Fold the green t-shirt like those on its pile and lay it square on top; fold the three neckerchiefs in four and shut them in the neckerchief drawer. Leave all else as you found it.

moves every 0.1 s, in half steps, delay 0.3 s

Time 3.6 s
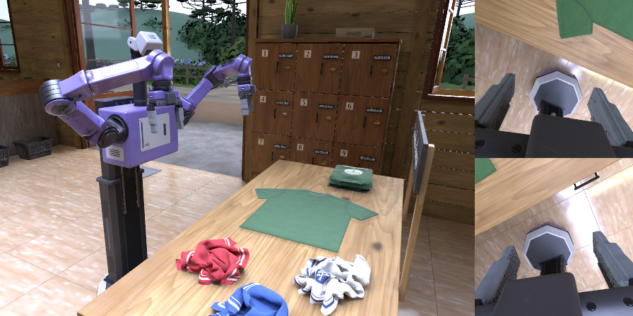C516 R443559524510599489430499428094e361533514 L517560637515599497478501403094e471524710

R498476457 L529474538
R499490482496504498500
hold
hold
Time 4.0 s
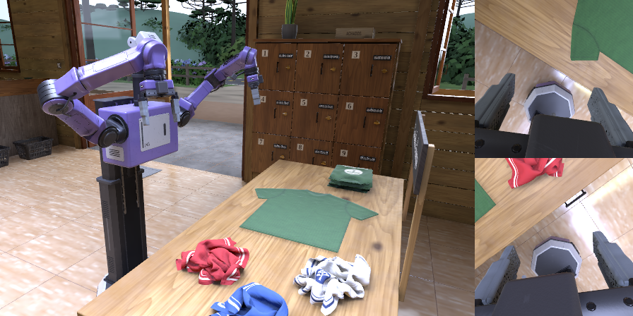C516 R442550509514597482420500440094e359533514 L528550650523597498493499400094e471528716

R499500502
R499500502 B503500500
B512500500
L503500499 B526500500
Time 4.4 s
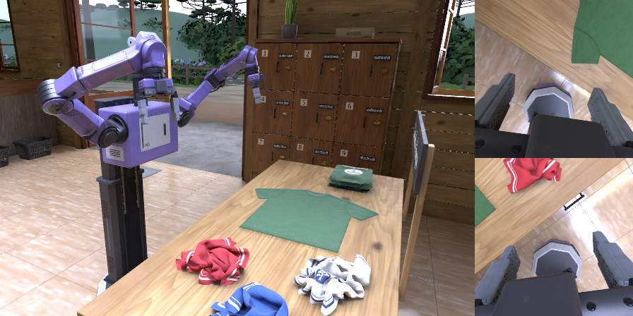C516 R442550508514597481420500440094e359532514 L528550651524597498494500400094e471528716

B539500500
L513506495502500501500 B550500500
B558500500
B563500500
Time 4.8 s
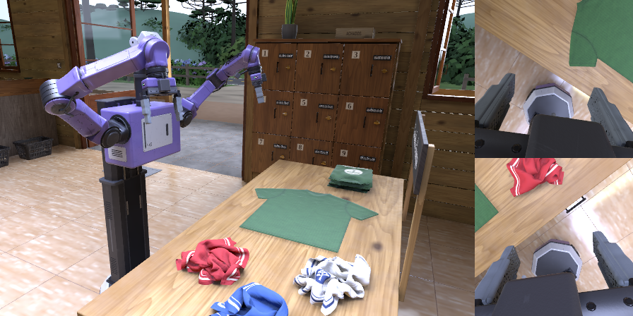C516 R447549506515597480420500440094e363532512 L533549648525597498494499400094e475528714

B564500500
B562500500
B557500500
B549500500
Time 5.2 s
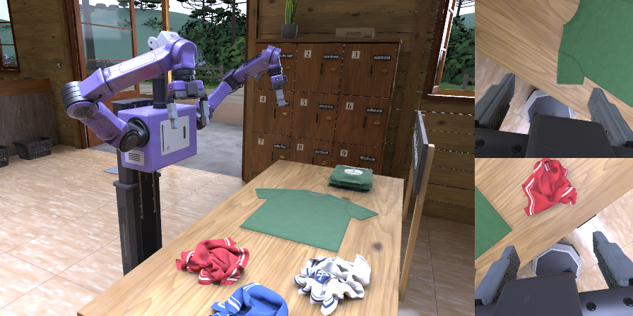C516 R470550493514597481420500440094e384532500 L557550636524597499494500400094e496528702

B538500500
L492496503 B525500500
B512500500
hold
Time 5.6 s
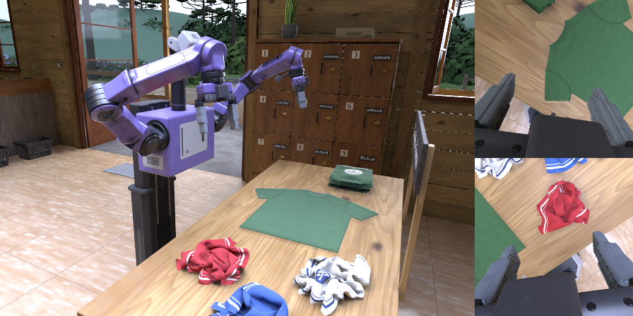C516 R491550481514597481420500440094e405532489 L578550624524597499494500400094e517528691

hold
hold
hold
hold
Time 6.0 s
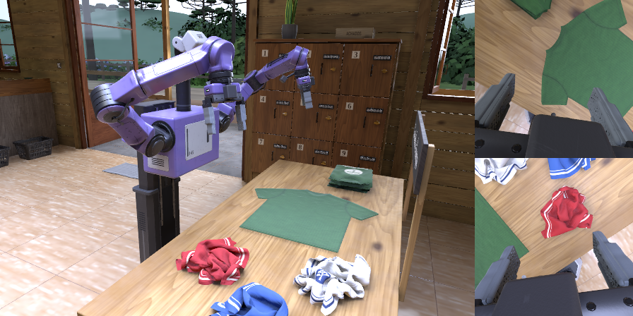C516 R495550480514597481420500440094e411532485 L581550622524597499494500400094e524528687

hold
hold
hold
hold
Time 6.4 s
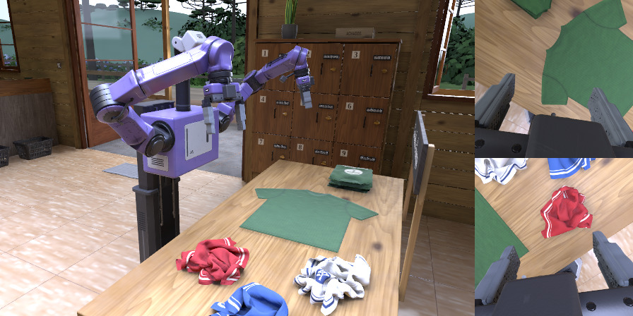C516 R495550480514597481420500440094e411532486 L581550622524597499494500400094e523528688

hold
R507524514499486502496 L488524497502514501496e513524515
R509548528500470504492 L476548495504530502492e520544529
R513568539499458506500 L465568495505542503500e521556536
